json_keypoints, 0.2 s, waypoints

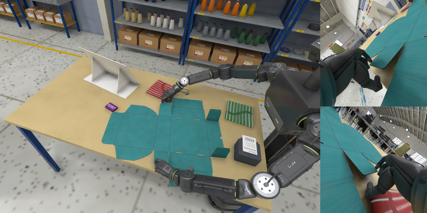R 671 -267 19, 30 22 -93, 76 53 37, 28, tips 13 11 90, 13 68 91, 5 37 62, -8 34 56, -18 33 50. L 687 228 19, 29 -24 -93, -72 58 -38, 29, tips 13 -11 90, 13 -68 91, 5 -37 62, -8 -34 56, -18 -33 50. Base. Camera 732 633 906, -2 -70 -72, -100 -4 7
{"right": {"points": [634.3, -293.3, 129.9, 652.4, -280.3, 9.5, 689.1, -254.6, 27.5], "thumb": [13.3, 11.3, 90.4], "index": [12.9, 67.5, 91.4], "middle": [5.0, 37.0, 62.0], "ring": [-8.1, 33.6, 55.8], "little": [-18.1, 32.5, 50.2]}, "left": {"points": [652.4, 256.6, 130.2, 669.8, 242.2, 9.9, 704.9, 214.0, 28.1], "thumb": [13.0, -11.1, 90.4], "index": [12.9, -67.8, 91.5], "middle": [5.2, -36.8, 62.1], "ring": [-8.1, -33.9, 55.7], "little": [-18.2, -32.8, 49.9]}, "base": [0.0, 0.0, 0.000]}

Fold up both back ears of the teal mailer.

{"right": {"points": [637.6, -279.5, 126.8, 655.6, -266.5, 6.3, 692.7, -240.4, 24.6], "thumb": [12.6, 11.2, 90.2], "index": [12.5, 67.8, 91.4], "middle": [5.0, 37.1, 62.0], "ring": [-8.2, 33.5, 55.8], "little": [-17.9, 32.5, 50.3]}, "left": {"points": [654.1, 241.2, 128.1, 671.6, 226.8, 7.8, 706.4, 198.7, 26.0], "thumb": [12.9, -10.9, 90.3], "index": [12.3, -68.4, 91.4], "middle": [5.2, -36.7, 61.8], "ring": [-8.2, -33.8, 55.7], "little": [-17.8, -32.7, 50.7]}}
